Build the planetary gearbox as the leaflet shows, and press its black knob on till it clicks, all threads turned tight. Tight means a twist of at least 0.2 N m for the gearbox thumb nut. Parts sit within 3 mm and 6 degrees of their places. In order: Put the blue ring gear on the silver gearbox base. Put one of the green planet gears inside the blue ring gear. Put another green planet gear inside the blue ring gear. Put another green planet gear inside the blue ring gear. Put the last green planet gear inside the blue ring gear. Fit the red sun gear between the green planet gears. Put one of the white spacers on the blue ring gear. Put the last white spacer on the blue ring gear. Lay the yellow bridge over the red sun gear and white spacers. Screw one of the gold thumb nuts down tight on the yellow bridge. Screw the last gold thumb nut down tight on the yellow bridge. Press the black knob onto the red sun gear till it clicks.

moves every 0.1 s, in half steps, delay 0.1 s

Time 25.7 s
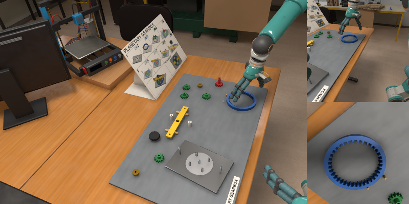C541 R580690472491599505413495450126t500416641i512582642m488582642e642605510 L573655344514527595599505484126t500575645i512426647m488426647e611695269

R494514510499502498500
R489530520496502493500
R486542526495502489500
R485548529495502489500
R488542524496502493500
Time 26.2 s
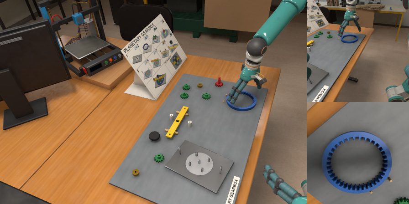C541 R578697476497600502412498452126t500416641i512582642m488582642e636602506 L573655345514527595599505484126t500575645i512426647m488426647e611695269

R492532515497502497500
R496526507498500499500
R499524502
R500514500
hold
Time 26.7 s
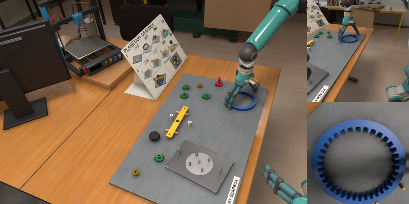C541 R577705479500600500412500452126t500416641i512582642m488582642e631602505 L573655344514527595599505484126t500575645i512426647m488426647e611695269

hold
hold
Rt500507504i500495503m500495503
Rt500515504i500487504m500487504
Ri500487504m500487504
Ri500489502m500489502
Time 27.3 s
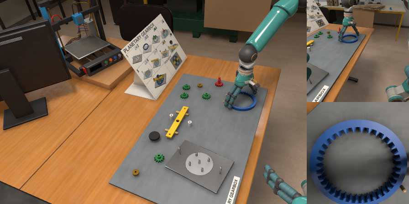C541 R577705479500600500412500452126t500426645i512575645m488575645e632602505 L573655344514527595599505484126t500575645i512426647m488426647e611695269

Rt500496499i500497501m500497501
Rt500497500i500494502m500495502
Rt500504503i500492504m500492504
Rt500511504i500490503m500490503
R500498500t500512504i500493502m500493502
